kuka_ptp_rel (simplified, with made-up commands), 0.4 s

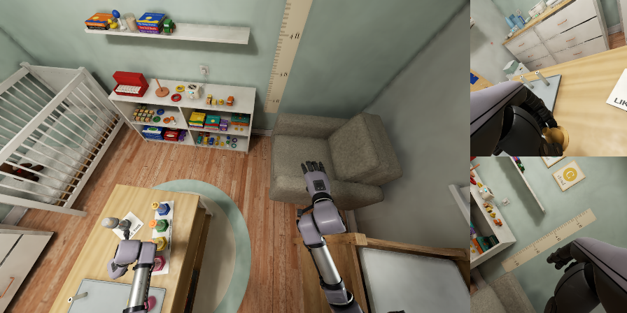R joints -25 12 128 -25 -43 16, 408 -369 1163, 42 -38 -82, 89 2 45, 96, tips 15 -12 123, 26 105 124, 5 106 125, -16 106 122, -40 102 103. L joints -16 17 92 -17 -90 116, 252 484 933, 0 0 -100, 36 -93 0, 19, tips 15 -26 124, 22 -61 126, 5 -60 125, -12 -42 57, -27 -39 52. Torso joints 784. Base. Camera 224 -12 1800, 48 -9 -87, -19 -98 0

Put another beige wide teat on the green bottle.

R: PTP_REL {A1 -0.03, A2 -0.07, A3 0.01, A4 -0.01, A5 0.02, A6 -0.04}
L: PTP_REL {A1 11.55, A2 -8.14, A3 -3.77, A4 -8.52, A5 -6.10, A6 -5.03}
L: GRIP(4.1)
L: SET_thumb({thumb_x -0.5, thumb_y 3.2, thumb_z 1.0})
L: SET_middle({middle_x 0.0, middle_y -1.1, middle_z 0.6})
L: SET_little({little_x -0.3, little_y -1.0, little_z -0.4})
